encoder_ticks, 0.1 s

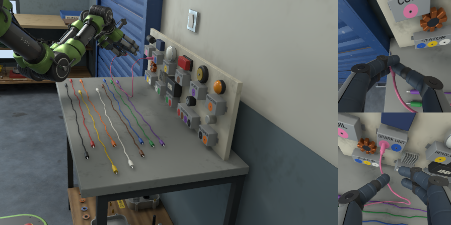R joints -49 45 76 2 -72 102, 642 296 209, 78 -3 -63, 20 -94 29, 16, tips 0 -16 145, 12 15 146, -12 18 147. L joints 34 20 108 43 -102 46, 636 472 153, 79 24 -57, -1 -92 -40, 0, tips 0 3 141, 12 -1 144, -12 -13 147. Torso joints 547. Base. Camera 229 -1190 580, 35 85 -39, 93 -34 9
1494,2559,2907,2069,1227,3208,16,0,-16,145,12,15,146,-12,18,147,2439,2278,3272,2541,886,2568,0,0,3,141,12,-1,144,-12,-13,147,547,0,0,2048

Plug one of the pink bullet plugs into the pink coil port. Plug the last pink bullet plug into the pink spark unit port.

1525,2451,3107,2031,1127,3250,19,0,-18,146,12,17,147,-12,19,147,2433,2304,3269,2578,831,2547,0,0,-7,136,12,6,140,-12,4,140,547,0,0,2048
